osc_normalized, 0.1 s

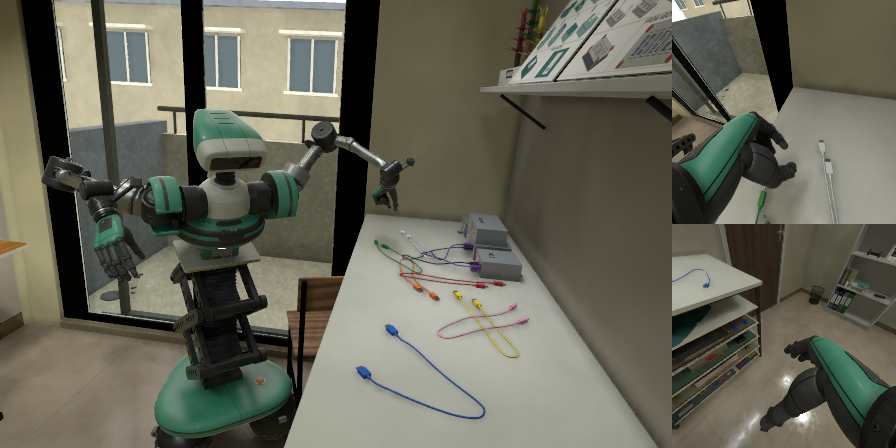R 416 -336 117, 15 44 -88, 94 -34 -1, 96, tips 15 -12 123, 21 106 124, 4 106 125, -13 107 122, -28 104 102. L 246 616 137, 1 46 -89, 100 -1 1, 12, tips 15 -28 124, 15 -66 126, 6 -44 74, -10 -40 66, -21 -40 59. Base. Camera 1567 -477 568, -81 51 -29, 52 85 5

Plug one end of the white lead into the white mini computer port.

[0.000, 0.000, 0.000, 0.000, 0.000, 0.000, -1.00, 0.000, 0.000, 0.000, 0.000, 0.000, 0.000, 0.000, 0.000, 0.000, 0.000, 0.000, 0.000, 0.000, 0.000, 0.000, 0.000, 0.000, 0.000, 0.000, 0.000, 0.000, 0.73, 0.000, 0.000, 0.000, 0.000, 0.000, 0.000, 0.000, 0.000, 0.000, 0.000, 0.000, 0.000, 0.000, 0.000, 0.000, -0.006, 0.015, 0.000]
